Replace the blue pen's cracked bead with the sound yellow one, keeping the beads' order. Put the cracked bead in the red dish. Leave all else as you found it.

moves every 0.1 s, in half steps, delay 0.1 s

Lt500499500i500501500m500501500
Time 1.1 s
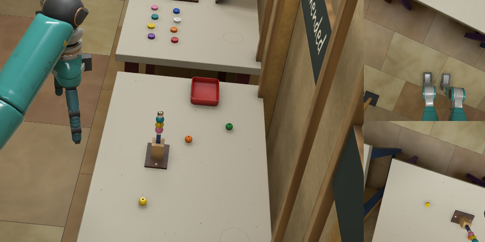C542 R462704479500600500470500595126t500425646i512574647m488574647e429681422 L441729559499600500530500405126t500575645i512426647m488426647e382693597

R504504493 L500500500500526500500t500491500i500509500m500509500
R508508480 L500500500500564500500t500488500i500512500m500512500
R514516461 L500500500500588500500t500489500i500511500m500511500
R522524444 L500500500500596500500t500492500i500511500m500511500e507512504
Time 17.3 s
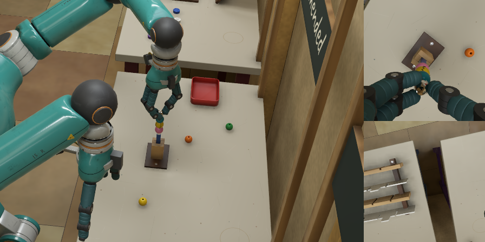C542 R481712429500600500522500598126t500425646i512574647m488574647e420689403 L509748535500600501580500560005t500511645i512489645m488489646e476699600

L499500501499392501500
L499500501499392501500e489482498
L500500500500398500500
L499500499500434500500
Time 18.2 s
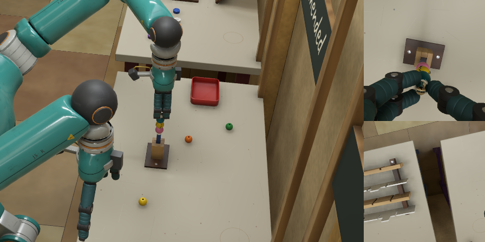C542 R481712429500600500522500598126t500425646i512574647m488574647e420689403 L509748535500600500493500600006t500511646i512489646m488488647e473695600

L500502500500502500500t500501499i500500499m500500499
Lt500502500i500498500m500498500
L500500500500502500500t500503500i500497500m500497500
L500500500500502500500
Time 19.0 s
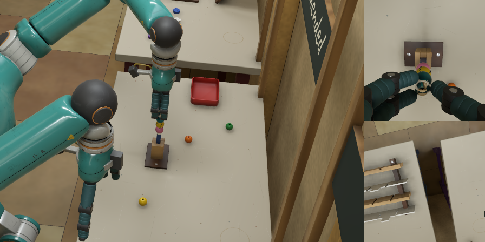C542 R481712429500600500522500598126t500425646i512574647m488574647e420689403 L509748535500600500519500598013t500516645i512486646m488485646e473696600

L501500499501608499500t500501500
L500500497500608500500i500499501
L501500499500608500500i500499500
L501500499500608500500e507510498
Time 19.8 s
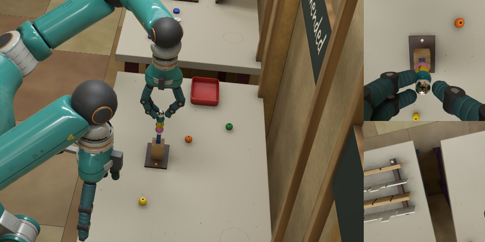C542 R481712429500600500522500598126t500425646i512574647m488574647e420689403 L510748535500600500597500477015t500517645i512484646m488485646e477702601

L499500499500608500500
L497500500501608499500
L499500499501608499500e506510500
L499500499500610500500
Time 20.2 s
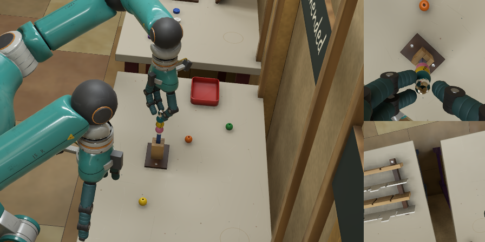C542 R481712429500600500522500598126t500425646i512574647m488574647e420689403 L509748535500600500551500414015t500517645i512484646m488485646e479705600

L499500499500610500500
L497500500500608500500
L497500500500608500500e503508500
L499500501501608499500
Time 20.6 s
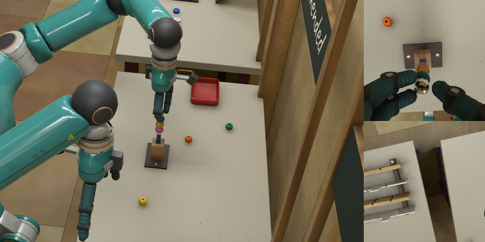C542 R481712429500600500522500598126t500425646i512574647m488574647e419689403 L509748534500600500473500404015t500517645i512484646m488485646e480708600

L499498501501608499500
L499500501500608500500
L499502501500608500500e504510501
L499500501500610500500
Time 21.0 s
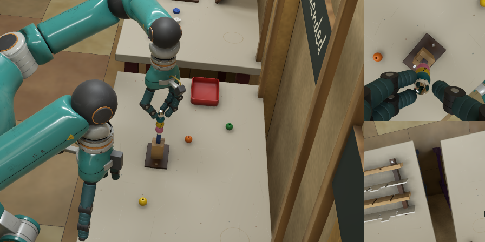C542 R481712429500600500522500598126t500425646i512574647m488574647e420689403 L509748535500600500412500453015t500517645i512484646m488485646e481710600

L500498503500610500500
L500500503501608499500e506510497
L501500501501602499500
L500500500500564500500
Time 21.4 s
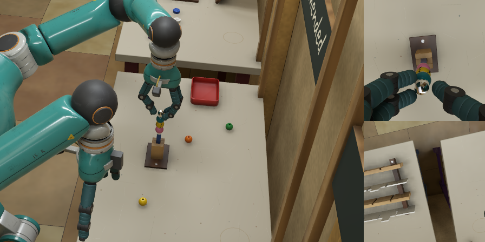C542 R481712429500600500522500598126t500425646i512574647m488574647e420689403 L509748535501600500405501531015t500517645i512484646m488485646e482713601

L500500500500522500500
L500500500500504500500
hold
hold
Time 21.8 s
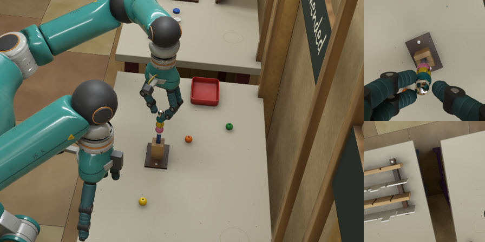C542 R481712429500600500522500598126t500425646i512574647m488574647e420689403 L509748535500600500413500549015t500517645i512484646m488485646e482714600

Lt500496500i500504500m500504500
Lt500495500i500505500
Lt500495500m500504500
Lt500495500i500505500m500505500
Lt500501500i500505500m500499500
Li500505500
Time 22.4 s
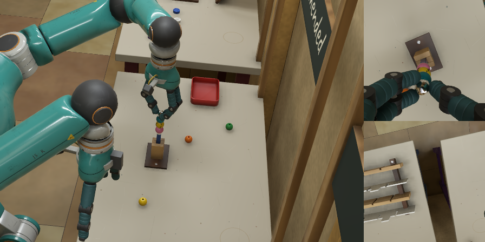C542 R481712429500600500522500598126t500425646i512574647m488574647e420689403 L509748535500600500413500549008t500513646i512488647m488487647e482714600

Li500506499m500499499
Lt500496499i500502499m500502499
Lt500492498i500503498m500505499
Li500503498
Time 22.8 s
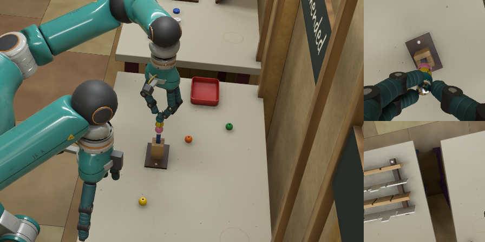C542 R481712429500600500522500598126t500425646i512574647m488574647e420689403 L509748535500600500413500549009t500515646i512492647m488487646e482714600

L500500500500492500500t500495498
L500500500500454500500t500495498i500505498m500505498
L499500499500414500500t500494497m500506498e494486500
L499500499500396500500
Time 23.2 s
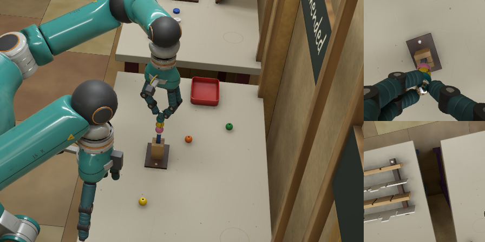C542 R481712429500600500522500598126t500425646i512574647m488574647e420689403 L509748535500600500406500535006t500512646i512491647m488488647e482714600

L501500499499392501500t500493497i500505498
L501500499499392501500i500506498m500506498e494486500
L501500499500390500500t500492497m500507498
L501500499500390500500t500491496i500506497m500507497
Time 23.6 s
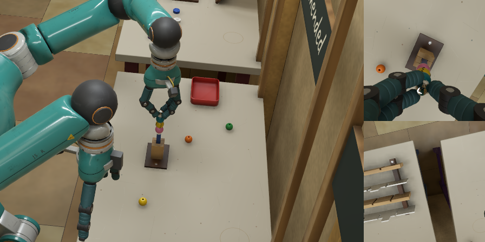C542 R481712429500600500522500598126t500425646i512574647m488574647e420689403 L509748535500600500409500459005t500512645i512492646m488488646e481711600

L501500499500390500500
L501500499500392500500e492482500
L501500499500392500500
L503498500497390500500
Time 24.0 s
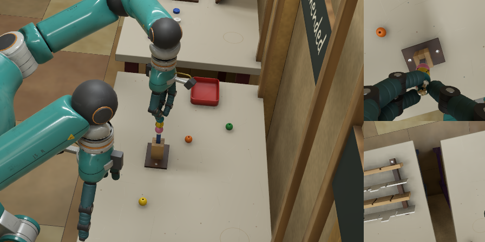C542 R481712429500600500522500598126t500425646i512574647m488574647e420689403 L509748534500600501467501406005t500512645i512492646m488489646e480708600

L503500500497390500500
L501500501500390500500
L501500501500390500500e493484499
L501500501500392500500
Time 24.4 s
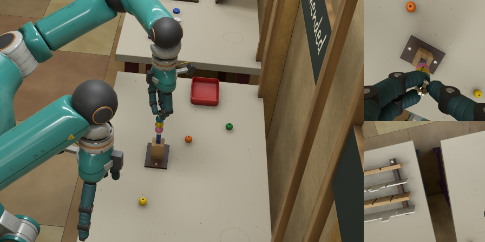C542 R481712429500600500522500598126t500425646i512574647m488574647e420689403 L509748535500600500547500412005t500512645i512492646m488489646e479706600

L501500501500390500500t500493497i500505498m500506498
L501500501500390500500t500492497m500507498e492486500
L500500500499392501500i500506498
L499498501499392501500
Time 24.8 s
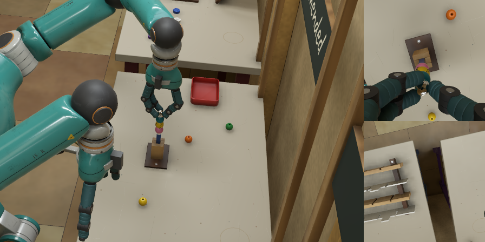C542 R481712429500600500522500598126t500425646i512574647m488574647e420689403 L510748535500600500596500473005t500512645i512492646m488489646e477702600

L500500503500390500500i500505498e490484502
L500500503500390500500i500506498m500507497
L499500501500390500500
L499500501500390500500
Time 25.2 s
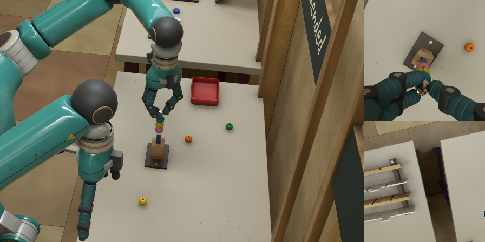C542 R481712429500600500522500598126t500425646i512574647m488574647e420689403 L509748535500600500586500551005t500512645i512492646m488489646e475699600

L499500501500390500500e487480499
L499500501500390500500
L497500500499400499500
L500500500500436500500
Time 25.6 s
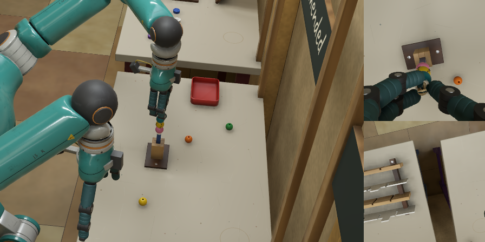C542 R481712429500600500522500598126t500425646i512574647m488574647e420689403 L509748535500600500521500598005t500512645i512492646m488489646e473696600

L500500500t500493497i500504498m500506497
L500500500500496500500t500494498i500503499m500505498
hold
hold
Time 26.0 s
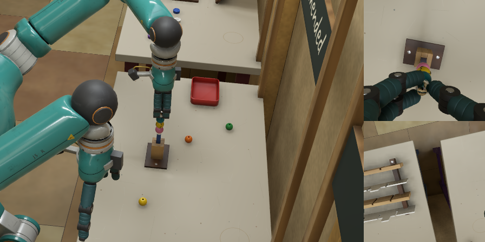C542 R481712429500600500522500598126t500425646i512574647m488574647e420689403 L509748535500600500493500600005t500512645i512492646m488489646e473695600

L500500500500502500500t500495498i500503499m500504498
Lt500498499i500501499m500501499
L500500500500502500500t500501500i500499500m500499500
Lt500502500i500498500m500498500
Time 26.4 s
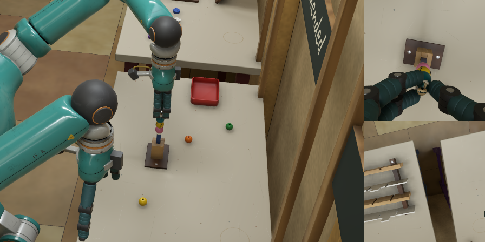C542 R481712429500600500522500598126t500425646i512574647m488574647e420689403 L509748535500600500493500600006t500513646i512491647m488488646e473695600

L500500500500502500500t500503500i500497500m500497500
L500500500500510500500t500504500i500496500m500497500
L501500499500548500500m500497500
L503500500500586500500i500496500m500499500
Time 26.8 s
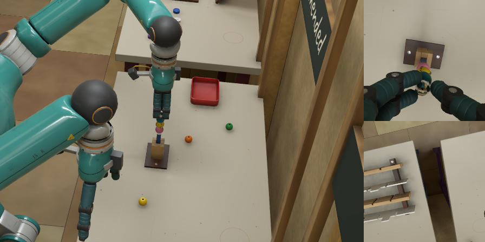C542 R481712429500600500522500598126t500425646i512574647m488574647e420689403 L509748535500600500497500600012t500516646i512489646m488485646e473695600

L503502500500604500500i500497500e507512501
L501500499500608500500
L500498497501610499500
L501500499501610499500i500499500
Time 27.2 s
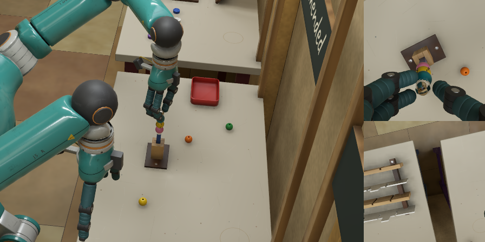C542 R481712429500600500522500598126t500425646i512574647m488574647e420689403 L509748535500600500563500578016t500518646i512485646m488484646e475698600

L501502499500608500500e507510498
L501502499500608500500
L500500497501608499500
L500500497501610499500
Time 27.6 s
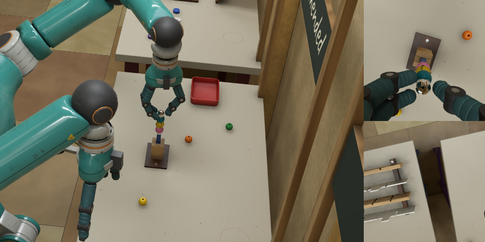C542 R481712429500600500522500598126t500425646i512574647m488574647e420689403 L510748535500600500600500508016t500518646i512484647m488484646e476701601

L500500497500610500500e507510498
L499500499500608500500
L499500499501608499500
L499500499501610499500
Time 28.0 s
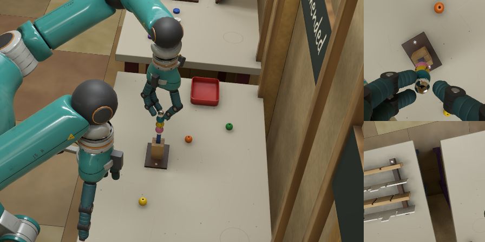C542 R481712429500600500522500598126t500425646i512574647m488574647e420689403 L509748534500600500575500433016t500518646i512484647m488484646e478704600

L497500500501608501500e506512500
L497500500500608500500
L499500499500608500500
L499500501501610499500e504510501
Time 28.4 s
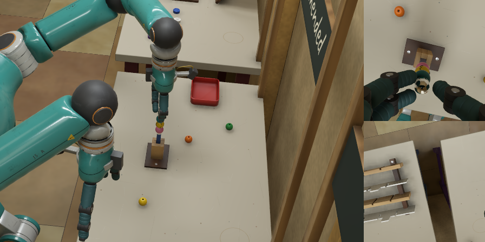C542 R481712429500600500522500598126t500425646i512574647m488574647e420689403 L509748534500600500503500400016t500518646i512484647m488484646e480707600

L499500501500608500500
L499500501500608500500
L499502501500608500500e506510497
L499500501501608499500
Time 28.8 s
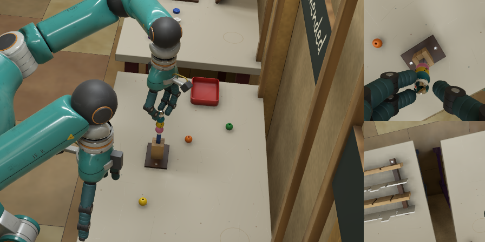C542 R481712429500600500522500598126t500425646i512574647m488574647e420689403 L509748535500600500430500429016t500518646i512484647m488484646e481710600

L499500501501608499500
L499500501500608500500
L501500501500610500500e504508498
L501500501500602500500
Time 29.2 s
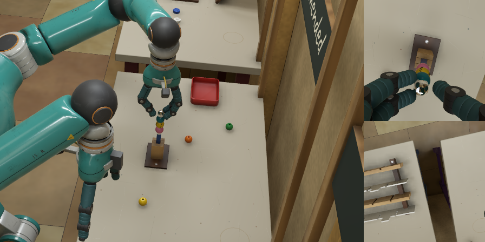C542 R481712429500600500522500598126t500425646i512574647m488574647e420689403 L508748535500600500400500501016t500518646i512484647m488484646e482713600

L500500500500564500500
L500500500500524500500
L500500500
hold
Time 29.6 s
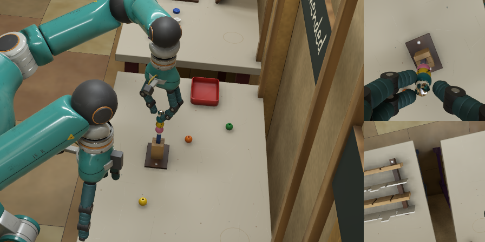C542 R481712429500600500522500598126t500425646i512574647m488574647e420689403 L509748535500600500413500549016t500518646i512484647m488484646e483714600

Lt500495500i500504500m500503500
Lt500494500i500505500m500504500
Li500505500m500504500
Lt500494500i500505500m500504500
Lt500499499i500505500m500499500
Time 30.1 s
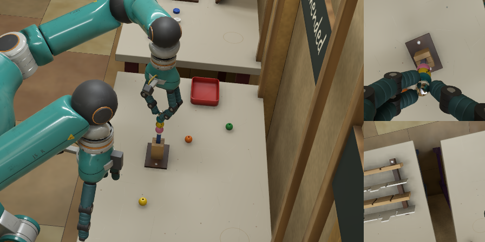C542 R481712429500600500522500598126t500425646i512574647m488574647e420689403 L509748535500600500412500548009t500513646i512488647m488486647e483714600

Lt500500499i500505500
Lt500496498i500501499m500502499
Lt500492497i500503498m500505498
L500500500500492500500m500506499
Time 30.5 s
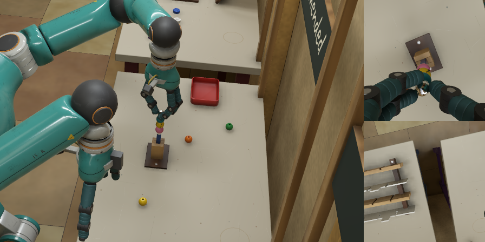C542 R481712429500600500522500598126t500425646i512574647m488574647e420689403 L509748535500600500412500548008t500513646i512491647m488486647e483714600

L500500500500456500500t500492497i500504498m500506498
L499498499500414500500i500505498
L499498499500394500500m500506498e494486500
L500498497499390501500m500507498
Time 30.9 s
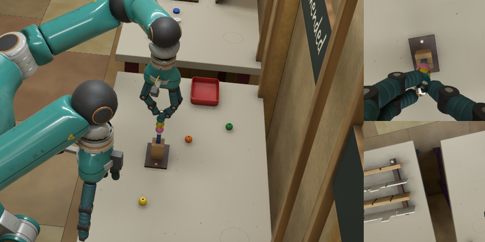C542 R481712429500600500522500598126t500425646i512574647m488574647e420689403 L509748535500600500402500518005t500511645i512491646m488486647e482713600

L501498499499392501500t500492497i500505498e493484502
L501500499500392500500t500491497i500506498m500508498
L501500499500390500500t500490496m500508497
L501500499500390500500e493484499
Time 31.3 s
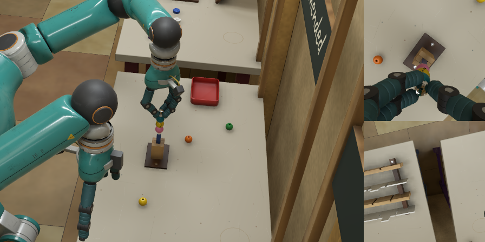C542 R481712429500600500522500598126t500425646i512574647m488574647e420689403 L509748535500600500419500441005t500511646i512491646m488487647e481710600

L503498500500392500500
L501498501500392500500
L500498500497392500500
L501498499497392500500e493486502
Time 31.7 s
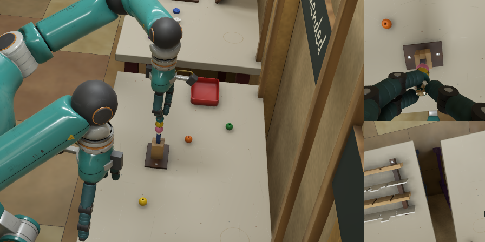C542 R481712429500600500522500598126t500425646i512574647m488574647e420689403 L509748534500600501488501401005t500511646i512491646m488487647e480707600

L501500501500392500500
L501500501500390500500
L501500501500390500500e492484500
L501500501500390500500
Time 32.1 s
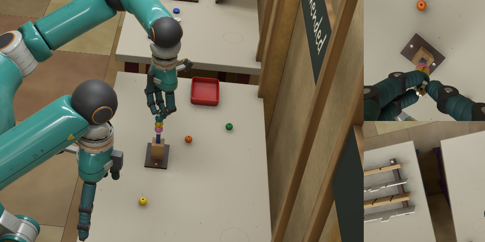C542 R481712429500600500522500598126t500425646i512574647m488574647e420689403 L509748534500600500563500423005t500511646i512491646m488487647e479705600

L501498501499390501500
L501500501499392501500
L500498503500390500500e489482500
L499500501500390500500
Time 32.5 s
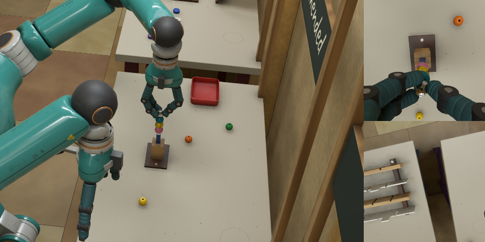C542 R481712429500600500522500598126t500425646i512574647m488574647e419689403 L510748535500600500600500493004t500511646i512491646m488487647e477702600

L499498501500392500500
L500500503500392500500
L499500501500390500500
L499500501499392499500e489482500
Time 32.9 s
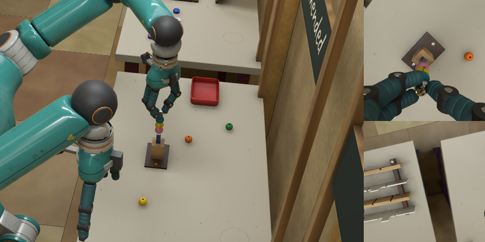C542 R481712429500600500522500598126t500425646i512574647m488574647e420689403 L509748535500600500574500568004t500511646i512491646m488487647e475699600

L499498501499390499500
L497498500499398501500
L497498500499436501500
L500494500500476500500
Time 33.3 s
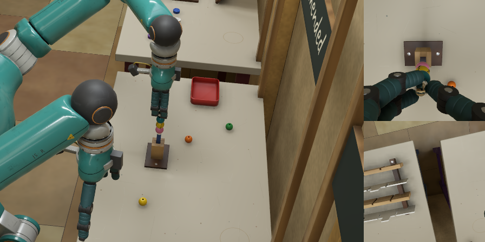C542 R481712429500600500522500598126t500425646i512574647m488574647e420689403 L509747535500600500503500600004t500511646i512491646m488487647e473695600

L500488500
L500484500
L500480500
L500480500
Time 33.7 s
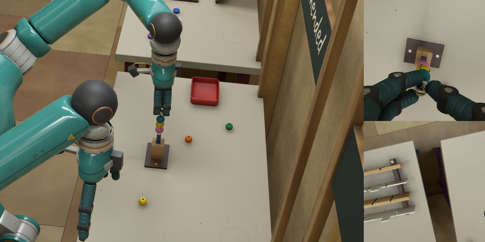C542 R481712429500600500522500598126t500425646i512574647m488574647e420689403 L509745535500600500493500600004t500511646i512491646m488487647e473695600

L500482500
L500488500
L500494500
hold
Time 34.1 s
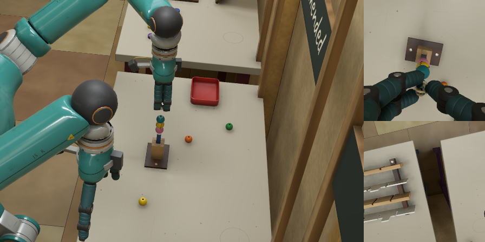C542 R481712429500600500522500598126t500425646i512574647m488574647e420689403 L509742535500600500493500600004t500511646i512491646m488487647e472694599

hold
L487508491500504500500
L471520478500510500500e498496496
L458538466500516500500e500496492
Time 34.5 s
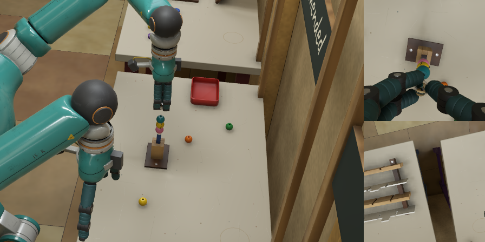C542 R481712429500600500522500598126t500425646i512574647m488574647e420689403 L508742535500600500494500600004t500511646i512491646m488487647e472693599

L449554458500520500500
L448568459500522500500
L454576465500522500500
L464586471499522501500
